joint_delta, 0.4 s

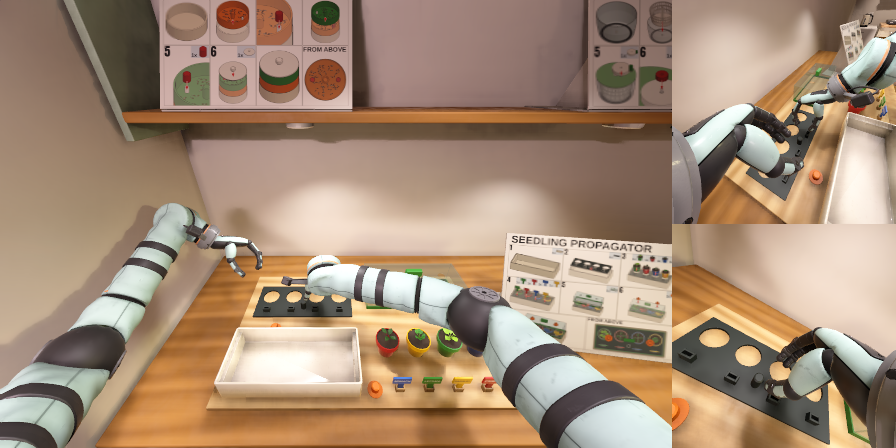R joints 79 17 -75 67 61 -67 108, 592 86 89, 3 32 -95, 100 -9 0, 30, tips 13 18 104, 18 61 105, 4 61 106. L joints 59 38 -10 55 126 -118 30, 567 226 200, -47 -45 -76, -77 63 10, 32, tips 12 -17 104, 18 -61 105, 4 -62 105. Torso joints 303. Base. Camera 123 2 596, 86 0 -51, 0 -100 0

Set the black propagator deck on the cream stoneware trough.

R497495499493496505498500t500500500i500500500m500500500 L506499497490506491499501t500500500i500500500m500499500
